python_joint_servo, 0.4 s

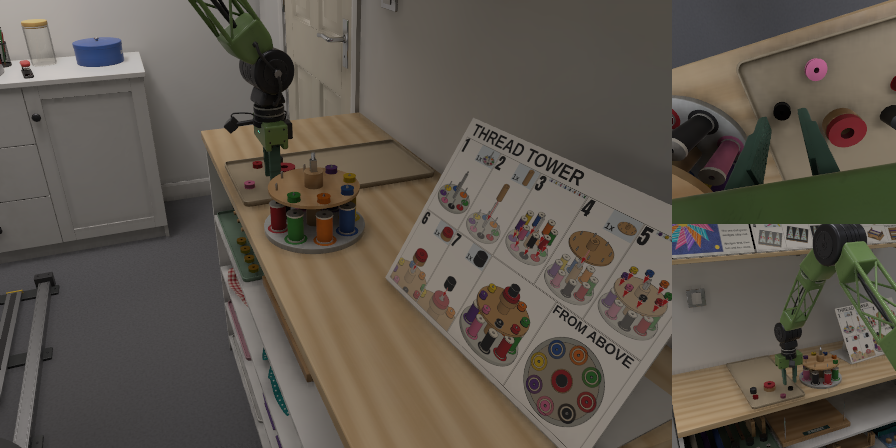R joints -7 42 104 0 34 10, 846 103 858, 0 0 -100, 4 100 0, 36. Torso joints 597. Base. Camera 535 -995 1369, 34 81 -48, 92 -39 0
arm.servo_j([-0.130, 0.738, 1.815, -0.002, 0.591, 0.176])
arm.gripper.move(0.036)
torso.move(0.597)
base.move(0.000, 0.000, 0.000)

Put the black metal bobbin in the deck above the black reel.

arm.servo_j([-0.128, 0.747, 1.816, 0.000, 0.580, 0.172])
